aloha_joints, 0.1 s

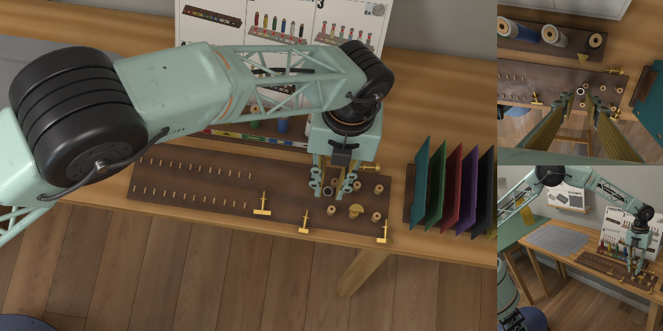R joints 44 56 71 -11 60 133, 655 -684 58, -20 -4 -98, 16 -99 1, 30. Torso joints 148. Base. Camera 216 -661 1278, 33 11 -94, 31 -95 0
[0.769, 0.981, 1.247, -0.198, 1.040, 2.327, 0.17, 0.148, 0.000, 0.000, 0.000]

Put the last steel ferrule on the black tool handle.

[0.770, 0.982, 1.250, -0.198, 1.036, 2.326, 0.17, 0.148, 0.000, 0.000, 0.000]
